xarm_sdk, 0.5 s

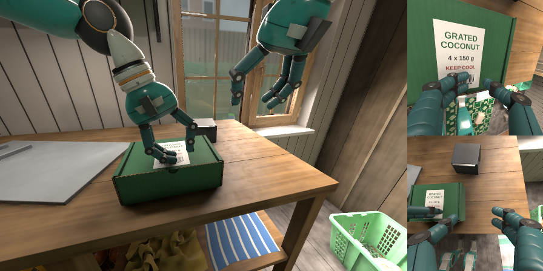R 450 -172 203, 47 8 -88, 8 -100 -5, 60, tips 0 -39 145, 12 38 146, -12 38 147. L 465 -18 93, 4 -39 -92, 5 -92 39, 24, tips 0 22 145, 12 -19 146, -12 -19 146. Base. Head -11 23. Camera 195 -18 241, 90 -18 -39, -20 -98 0
right.set_servo_cartesian([449.6, -172.4, 203.4, -176.7, -28.5, 3.0])
right.set_gripper_position(402)
right.move_thumb(0.0, -39.1, 145.3)
right.move_index(11.5, 37.7, 146.3)
right.move_middle(-11.5, 37.7, 146.5)
left.set_servo_cartesian([464.7, -18.3, 92.5, 157.2, -0.8, 3.5])
left.set_gripper_position(162)
left.move_thumb(0.0, 22.2, 145.3)
left.move_index(11.5, -18.7, 145.9)
left.move_middle(-11.5, -19.3, 146.0)
base.move(0.0, 0.0, 0.0)
head.move(-11.3, 22.8)

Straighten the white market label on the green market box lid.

right.set_servo_cartesian([449.8, -172.2, 203.1, -176.8, -28.5, 3.0])
right.set_gripper_position(403)
right.move_thumb(0.0, -38.8, 145.1)
right.move_index(11.5, 37.6, 146.1)
left.set_servo_cartesian([492.6, 5.1, 84.9, 157.3, -0.5, 3.5])
left.set_gripper_position(199)
left.move_thumb(0.0, 22.4, 146.0)
left.move_index(11.5, -25.6, 147.6)
left.move_middle(-11.5, -23.8, 146.9)
